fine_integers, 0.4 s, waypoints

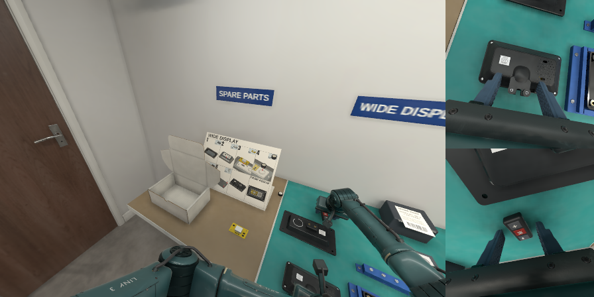R 660 -361 18, 43 -16 -89, 34 94 0, 56. L 337 -196 38, 52 -19 -83, -34 -94 0, 62. Base. Camera 119 16 605, 87 15 -48, 17 -98 0
66026,-36119,1809,4649,26285,-1142,5587,33680,-19603,3763,28700,-5065,8612,6187,0,0,0

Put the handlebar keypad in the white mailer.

66011,-36121,1760,4634,26263,-1149,1587,33631,-19583,3706,28617,-5186,8683,2187,6,-27,2
